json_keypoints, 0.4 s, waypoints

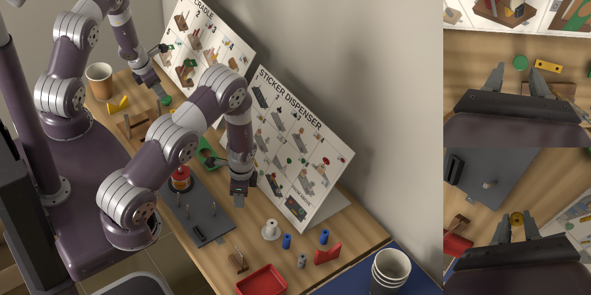R 414 -101 66, -1 0 -100, 63 77 -1, 29. L 427 414 71, 34 -3 -94, -11 -99 -1, 52. Base. Camera -166 -949 1504, 34 55 -76, 85 -53 -1
{"right": {"points": [414.5, -101.2, 185.8, 398.1, -120.2, 65.9, 429.0, -82.4, 65.6]}, "left": {"points": [385.4, 417.8, 183.3, 422.6, 378.1, 70.4, 430.6, 449.6, 70.8]}, "base": [0.0, 0.0, 0.000]}

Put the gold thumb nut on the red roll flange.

{"right": {"points": [388.3, -53.0, 207.5, 382.0, -72.8, 87.7, 391.7, -35.0, 87.3]}, "left": {"points": [385.3, 417.6, 183.4, 422.6, 377.9, 70.6, 430.5, 449.4, 71.0]}}
